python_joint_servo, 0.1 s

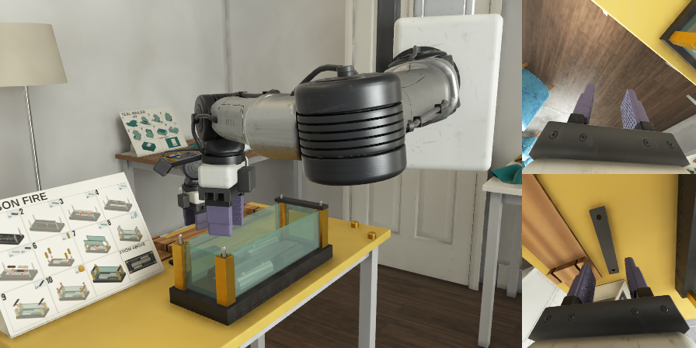R joints 67 22 -87 58 75 -74 -18, 634 -180 906, 0 0 -100, -83 56 0, 48. L joints 78 82 -84 135 85 -87 53, 340 360 1109, 0 0 -100, -1 -100 0, 44. Torso joints 458. Base. Camera 74 1080 1369, 27 -94 -23, -96 -27 -3
right.servo_j([1.171, 0.387, -1.527, 1.018, 1.311, -1.291, -0.314])
right.gripper.move(0.048)
left.servo_j([1.353, 1.439, -1.459, 2.363, 1.475, -1.514, 0.917])
left.gripper.move(0.044)
torso.move(0.458)
base.move(0.000, 0.000, 0.000)

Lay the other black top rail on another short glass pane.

right.servo_j([1.149, 0.325, -1.561, 0.882, 1.330, -1.221, -0.420])
left.servo_j([1.353, 1.439, -1.459, 2.364, 1.476, -1.513, 0.918])
